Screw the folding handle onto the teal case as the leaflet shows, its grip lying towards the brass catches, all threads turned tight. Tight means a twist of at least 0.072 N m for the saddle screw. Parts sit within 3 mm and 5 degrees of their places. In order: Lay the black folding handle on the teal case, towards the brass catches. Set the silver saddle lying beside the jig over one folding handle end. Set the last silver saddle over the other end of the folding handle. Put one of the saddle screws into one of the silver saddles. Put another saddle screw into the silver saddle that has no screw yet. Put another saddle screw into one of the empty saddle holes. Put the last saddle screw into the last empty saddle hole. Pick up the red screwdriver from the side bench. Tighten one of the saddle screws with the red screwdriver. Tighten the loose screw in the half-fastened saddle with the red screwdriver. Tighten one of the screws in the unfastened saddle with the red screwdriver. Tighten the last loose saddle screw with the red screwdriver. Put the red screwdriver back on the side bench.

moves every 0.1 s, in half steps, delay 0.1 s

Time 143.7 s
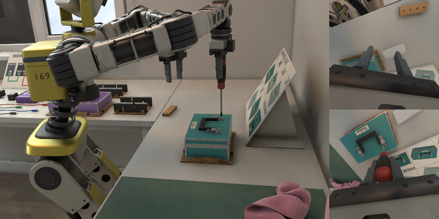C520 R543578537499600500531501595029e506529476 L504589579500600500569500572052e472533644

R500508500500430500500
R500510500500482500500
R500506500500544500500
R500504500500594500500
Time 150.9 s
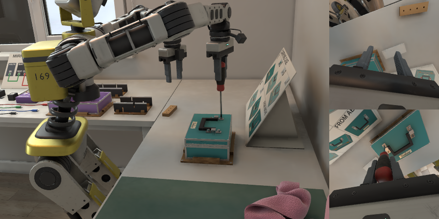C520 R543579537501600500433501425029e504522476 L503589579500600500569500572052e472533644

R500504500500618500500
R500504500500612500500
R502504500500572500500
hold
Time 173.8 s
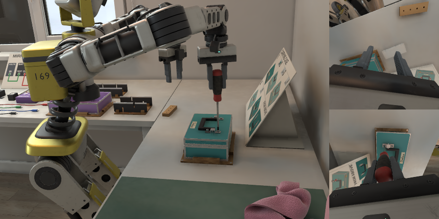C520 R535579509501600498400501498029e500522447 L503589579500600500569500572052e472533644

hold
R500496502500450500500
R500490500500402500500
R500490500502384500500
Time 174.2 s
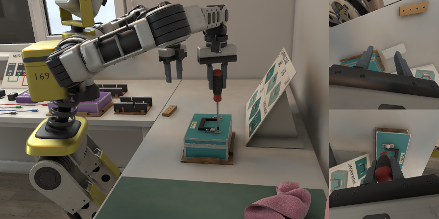C520 R535579509501600498401500485029e500522447 L504589579500600500569500572052e472533644

R500496500502384502500
R500500500500382500500
R500498500500382500500
R498498500500382500500
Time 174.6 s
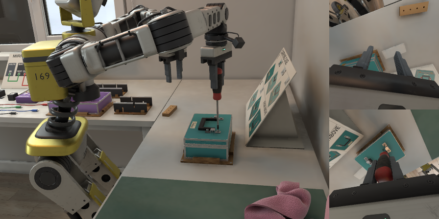C520 R535578509501600500448501415029e500525446 L504589579500600500569500572052e472533644

R500500498500382500500e500506496
R500500500500382498500
R500500500500382498500
R500500500500382500500
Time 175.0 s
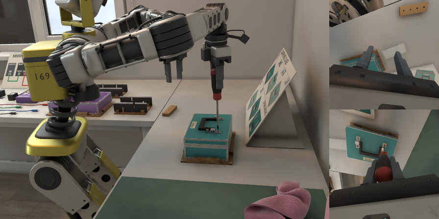C520 R535577509501600501533501406029e501527445 L504589579500600500569500572052e472533644

R500500500500382500500
R500500500500382500500
R500498500500382500500
R500500498498382500500
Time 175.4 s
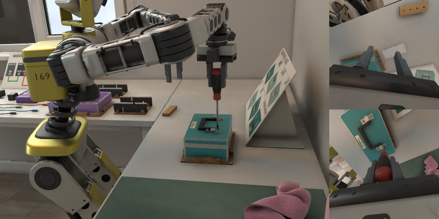C520 R535577509500600502594500465029e502531445 L504589579500600500569500572052e472533644

R500500500498382500500
R500500500500382500500e502502504
R502500500500382500500
R502500500500382500500
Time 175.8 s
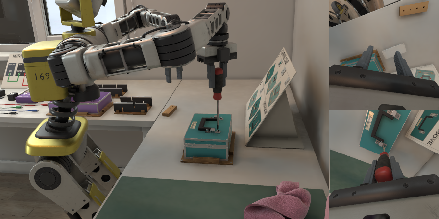C520 R535577509499600501587500550029e502533446 L504589579500600500569500572052e472533644

R500500502500382500500
R500502500500382500500
R500504500498390500500
R500508500498432500500
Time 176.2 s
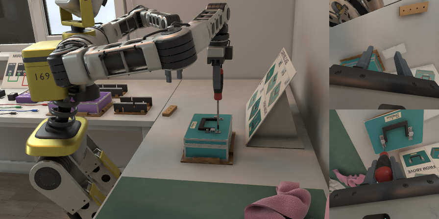C520 R535578509499600500517500599029e503535446 L504589579500600500569500572052e472533644

R500510502500484500500
R500506500500544500500
R500504500502592500500
R500504500502616500500e496492492
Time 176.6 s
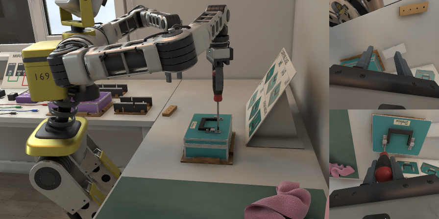C520 R535579509499600499500501600029e503536447 L503589579500600500569500572052e472533644

R498504500502620500500
R498504500500620500500
R498504500502620502500
R500504500502620502500
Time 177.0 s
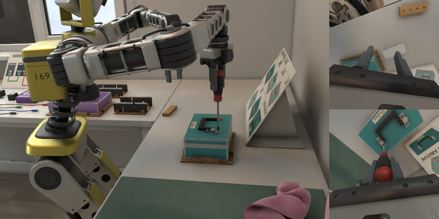C520 R535579509500600500576500565029e502534446 L503589579500600500569500572052e472533644

R498504502502618500500
R498504502500618500500e496488496
R498504502502620500500
R500504500502620502500
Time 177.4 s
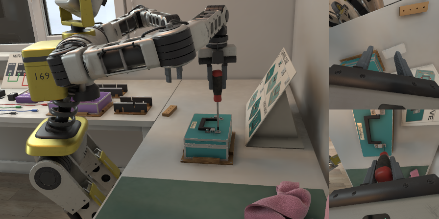C520 R535579509501600501599499483029e502532445 L503589579500600500569500572052e472533644

R500504500502620500500
R498504502502620500500
R498504502502620500500e496486500
R500504502502618500500
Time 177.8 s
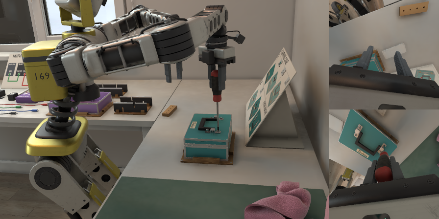C520 R535579509502600500549499413029e501530445 L503589579500600500569500572052e472533644

R500504502502618500500
R500504502502620500500
R500504502502620500500
R500504502502620500500
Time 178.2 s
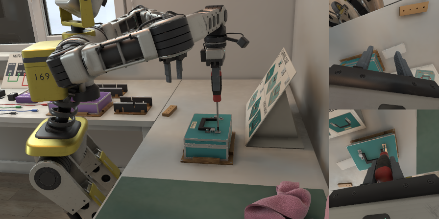C520 R535579509502600499465500406029e501527446 L503589579500600500569500572052e472533644

R500504502502620500500e496484502
R502504500502618500500
R502504500502610500500
R500504500502570500500
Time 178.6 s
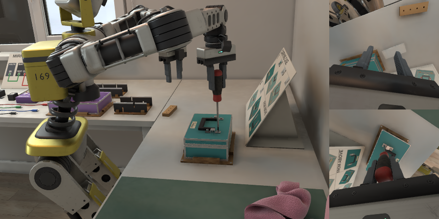C520 R535579509501600499406501467029e500524447 L503589579500600500569500572052e472533644

R500504502500528500500
hold
hold
R500496500502452500500
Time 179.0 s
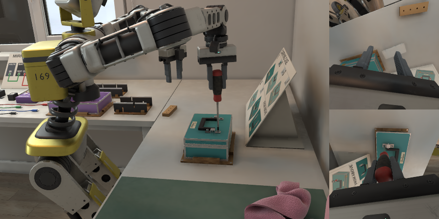C520 R535579509501600498400501498029e500523447 L503589579500600500569500572052e472533644

R500490500502402502500
R500490500502384500500
R500496500500384500500
R500500500500382500500
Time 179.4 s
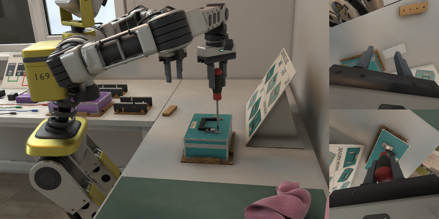C520 R535578509501600500417501445029e500525446 L504589579500600500569500572052e472533644

R500500500500382500500e502508498
R498498498500382500500
R498498500500382500500
R500500500500382500500
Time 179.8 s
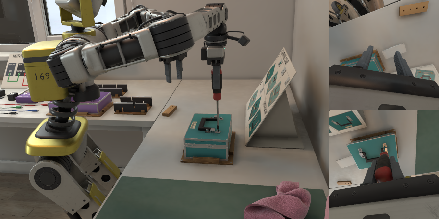C520 R535578509501600500489501401029e501527445 L504589579500600500569500572052e472533644

R502500500500382500500
R500500498500382500500
R500500500500382500500
R500500500500382500500e502506502
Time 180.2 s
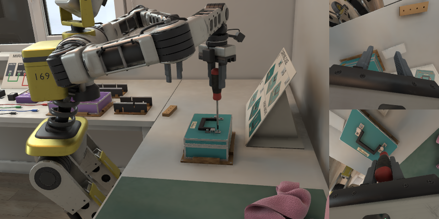C520 R535578509500600501562501421029e502530445 L504589579500600500569500572052e472533644

R500500500500382500500
R500498500500382500500
R500500500500382500500
R500500500500382500500
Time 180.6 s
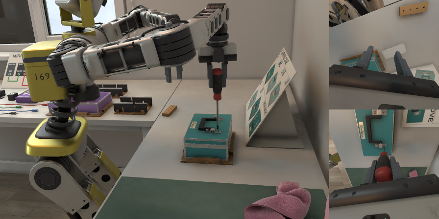C520 R535578509500600501600500508029e502532445 L504589579500600500569500572052e472533644

R500500500500382500500
R502500500500382500500
R500500500500382500500e502502504
R500502500500382500500
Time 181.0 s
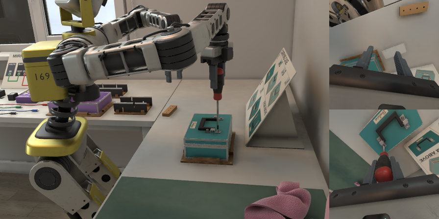C520 R535578509499600501557500582029e503535446 L504589579500600500569500572052e472533644

R500504502500390500500
R500510502498432500500
R500510500498484500500
R500506500500544500500
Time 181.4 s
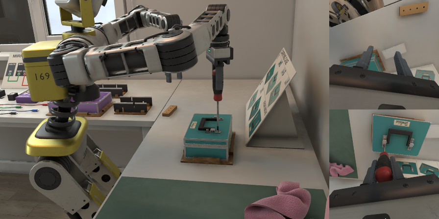C520 R535579509499600499488501599029e503536447 L504589579500600500569500572052e472533644

R500504500502592500500
R500504500502616500500
R498504500502620500500
R498504500502620500500e496492492
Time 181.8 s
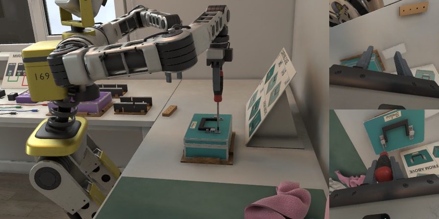C520 R535579509499600500541501591029e503536446 L503589579500600500569500572052e472533644

R500504500502620500500
R500504500502620502500
R500504500502620502500
R498504502502620500500
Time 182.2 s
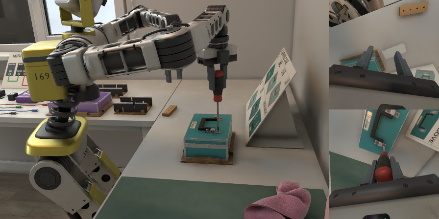C520 R535579509500600501596500527029e502534445 L503589579500600500569500572052e472533644

R498504502502620500500e496488496
R498504502502620500500
R500504502502620500500
R500504502502620500500
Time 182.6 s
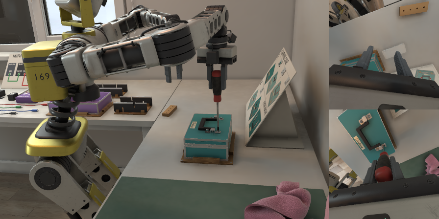C520 R535579509501600501582499443029e502531445 L503589579500600500569500572052e472533644

R500504502502620500500
R500504502502620500500
R500504502502620500500
R500504500502620500500e496484500
